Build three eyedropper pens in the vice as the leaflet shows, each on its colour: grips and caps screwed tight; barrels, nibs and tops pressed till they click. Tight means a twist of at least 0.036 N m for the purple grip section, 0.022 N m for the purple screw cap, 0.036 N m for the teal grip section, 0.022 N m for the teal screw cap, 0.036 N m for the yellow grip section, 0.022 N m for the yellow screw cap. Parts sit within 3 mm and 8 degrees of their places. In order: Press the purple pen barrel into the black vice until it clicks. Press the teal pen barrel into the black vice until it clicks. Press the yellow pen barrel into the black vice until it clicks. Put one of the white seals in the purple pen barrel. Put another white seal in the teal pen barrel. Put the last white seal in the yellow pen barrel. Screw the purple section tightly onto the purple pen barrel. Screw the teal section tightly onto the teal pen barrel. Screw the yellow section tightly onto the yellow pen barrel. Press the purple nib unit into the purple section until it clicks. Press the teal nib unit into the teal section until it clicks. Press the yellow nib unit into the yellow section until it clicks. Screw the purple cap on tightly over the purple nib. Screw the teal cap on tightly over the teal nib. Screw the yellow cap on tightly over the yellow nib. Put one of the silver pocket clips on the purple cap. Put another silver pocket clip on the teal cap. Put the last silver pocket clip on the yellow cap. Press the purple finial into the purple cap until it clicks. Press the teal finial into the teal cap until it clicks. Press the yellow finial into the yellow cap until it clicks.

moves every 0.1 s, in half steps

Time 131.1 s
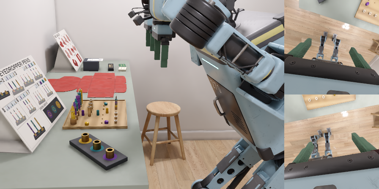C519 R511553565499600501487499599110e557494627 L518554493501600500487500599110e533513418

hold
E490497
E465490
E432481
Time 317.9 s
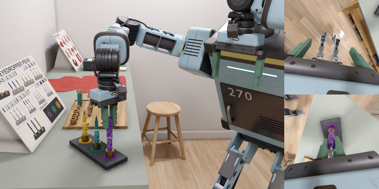C519 R477600461500600500424500435019e486532537 L566554441500600501429500571110e623513390

R498502500500606500500
R498502498502606500500e502496498
R498502498502606500500
R498502500500606500500
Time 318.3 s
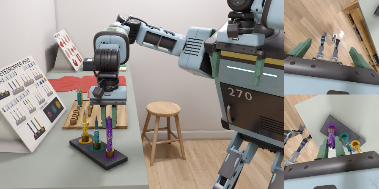C519 R477601460500600500401500510019e487530536 L566554441500600501429500571110e623513390

R498502500500606502500
R498502500500606502500
R498502500500608502500
R498502500502608500500e503492496
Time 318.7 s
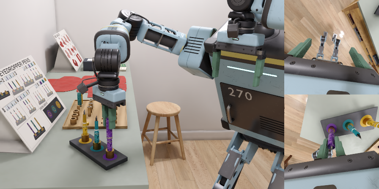C519 R477601460500600500439500579019e488526535 L566554441500600501429500571110e623513390

R498502500502606500500
R498502500500606502500
R498502500500606502500
R498502500502608500500
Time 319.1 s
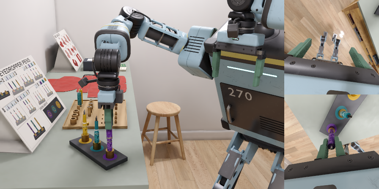C519 R477601460500600500515500599019e489523534 L566554441500600501429500571110e623513390

R498502500502606500500
R498502502502606502500e506488497
R500502502502604502500e498504502
R500502500500600500500
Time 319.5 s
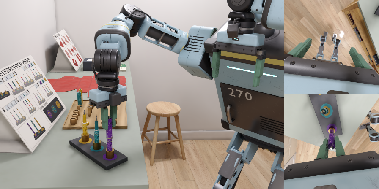C519 R477601460500600500581500559019e490521533 L566554441500600501429500571110e623513390

R500502500500582500500e498504500
R500502500502562500500e494512503
R498502500500536500500
hold
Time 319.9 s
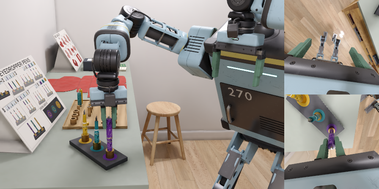C519 R477601460501600500597499523019e490523533 L566554441500600501429500571110e623513390

hold
R500502500500478502510
R500502500500452502508
R500502500500424502500
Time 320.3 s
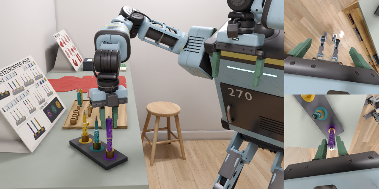C519 R477601461500600501589500546027e489523533 L566554441500600501429500571110e623513390

R502500498498404502500
R502500498498396500500
R502500500500394500500
R500500500500394502500
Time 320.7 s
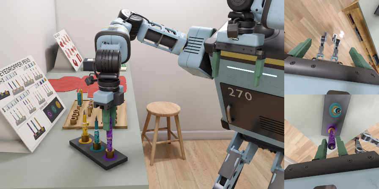C519 R477601460499600500530500596027e488526535 L566554441500600501429500571110e623513390

R502500498500394500500e493520505
R500500500500394500500
R500500500498394500500
R500500500498394500500
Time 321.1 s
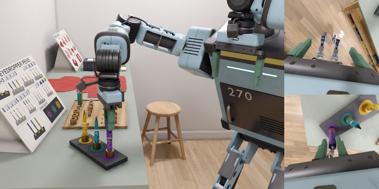C519 R477601460499600499452501588027e487529536 L566554441500600501429500571110e623513390

R500500500500394500500
R500500500500394500500
R502500500500394500500e496514500
R502500500500394500500
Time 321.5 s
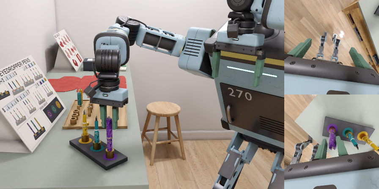C519 R477601460501600499403501526027e486532536 L566554441500600501429500571110e623513390

R500500500498394500500
R498498500498394500500
R500500500500394502500e496516499
R500500500500394502500
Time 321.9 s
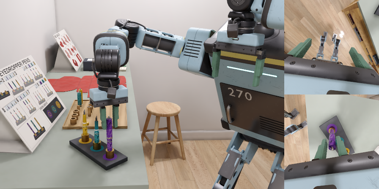C519 R477601460501600500415500448027e486534537 L566554441500600501429500571110e623513390

R500502500498394500500
R500500500500394500500
R500500500500394500500
R500500500500394500500
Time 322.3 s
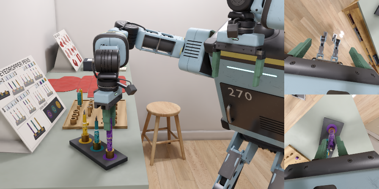C519 R477601460501600501478501402027e485536536 L566554441500600501429500571110e623513390

R500500500498394500500e497514504
R500500500498394500500
R498502502500396500500
R500502500500394500500
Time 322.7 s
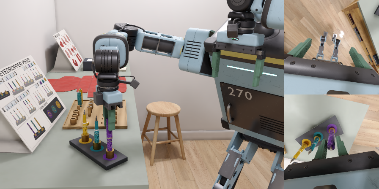C519 R477601461501600501555501416027e485538537 L566554441500600501429500571110e623513390

R500500498500396500500
R500498500500416500500e498510502
R500500500498444500490
R500500500500490500500
